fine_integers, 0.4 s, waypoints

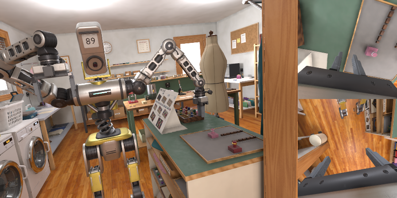R 377 -142 386, 0 0 -100, 0 100 0, 110. L 115 596 116, 0 0 -100, 100 -3 0, 30. Base. Camera 1098 59 447, -96 20 -17, 23 97 -12
37743,-14170,38553,-3,31409,-3,11000,11493,59630,11618,22479,21918,19,3049,0,0,0

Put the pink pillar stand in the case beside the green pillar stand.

37761,-14172,38542,-2,31420,7,11000,22979,59633,10113,22543,21847,39,3049,17,-1,0
